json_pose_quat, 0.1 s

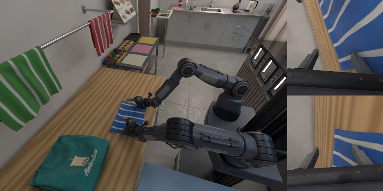R 723 -108 873, 89 -12 -45, -46 -15 -87, 80. L 706 86 873, 79 -42 -45, -29 39 -88, 80. Base. Camera 429 553 1650, 20 -69 -69, -96 -28 0
{"right": {"position": [0.723, -0.108, 0.873], "rotation": [0.302, -0.627, 0.576, -0.429], "gripper": 0.080}, "left": {"position": [0.706, 0.086, 0.873], "rotation": [0.315, -0.359, 0.771, -0.421], "gripper": 0.080}, "base": [0.000, 0.000, 0.000]}

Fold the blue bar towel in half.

{"right": {"position": [0.730, -0.105, 0.872], "rotation": [0.315, -0.642, 0.560, -0.419]}, "left": {"position": [0.692, 0.086, 0.872], "rotation": [0.323, -0.379, 0.763, -0.412]}}
